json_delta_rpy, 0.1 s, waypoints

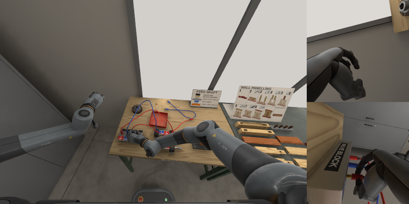R 506 153 73, 88 25 -41, -14 95 28, 1, tips 14 33 107, 25 56 110, 6 45 63, -14 43 56. L 597 379 320, 62 69 -39, -78 59 -19, 14, tips 18 -25 108, 26 -68 109, 6 -44 75, -13 -40 67. Base. Camera 131 0 771, 70 0 -71, 0 -100 0

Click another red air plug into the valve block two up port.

{"right": {"position": {"x": 0.0, "y": 0.2, "z": 0.1}, "rotation": {"roll": -0.5, "pitch": 0.3, "yaw": 0.1}, "thumb": {"thumb_x": 4.0, "thumb_y": 8.0, "thumb_z": -3.0}, "index": {"index_x": -1.0, "index_y": -10.0, "index_z": -5.0}, "middle": {"middle_x": 0.0, "middle_y": 0.0, "middle_z": -1.0}, "ring": {"ring_x": 0.2, "ring_y": -0.4, "ring_z": -0.1}}, "left": {"position": {"x": -0.2, "y": 0.3, "z": 0.3}, "thumb": {"thumb_x": -0.1, "thumb_y": -0.1, "thumb_z": 0.0}, "index": {"index_x": 0.1, "index_y": 0.1, "index_z": 0.0}, "middle": {"middle_x": 0.0, "middle_y": -0.3, "middle_z": -0.2}, "ring": {"ring_x": -0.2, "ring_y": -0.5, "ring_z": -0.7}}, "base": {"forward": -0.6, "left": 0.0, "turn_left": 0.0}}
